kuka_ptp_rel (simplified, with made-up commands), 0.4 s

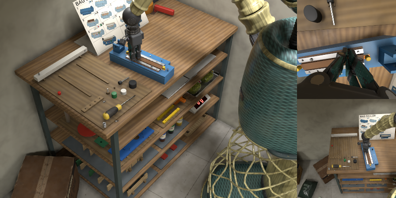R joints 147 16 -8 114 -20 -34 152, 643 -397 81, -5 -2 -100, 47 -88 0, 7. Torso joints 578. Base. Camera 601 1130 1276, -1 -71 -70, -100 1 0

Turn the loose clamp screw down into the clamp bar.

PTP_REL {A1 -0.04, A2 -0.82, A3 -0.73, A4 0.17, A5 2.08, A6 0.68, A7 -1.02}
GRIP(17.6)
